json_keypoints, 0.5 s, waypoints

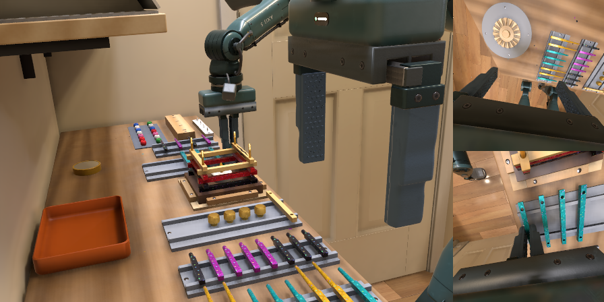R 450 -401 30, 0 0 -100, 100 2 0, 7. L 533 207 201, 0 0 -100, 0 -100 0, 110. Base. Camera 695 470 322, -25 -91 -32, -96 28 -6
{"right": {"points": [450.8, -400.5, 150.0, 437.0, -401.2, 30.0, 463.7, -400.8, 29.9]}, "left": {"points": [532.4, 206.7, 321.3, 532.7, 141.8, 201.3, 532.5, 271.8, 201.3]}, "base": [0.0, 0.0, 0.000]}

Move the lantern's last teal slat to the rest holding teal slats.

{"right": {"points": [450.6, -400.1, 138.8, 440.1, -400.7, 18.8, 460.1, -400.4, 18.7]}, "left": {"points": [532.4, 206.8, 321.4, 532.6, 141.9, 201.4, 532.5, 271.9, 201.5]}, "base": [0.3, 0.2, 0.000]}
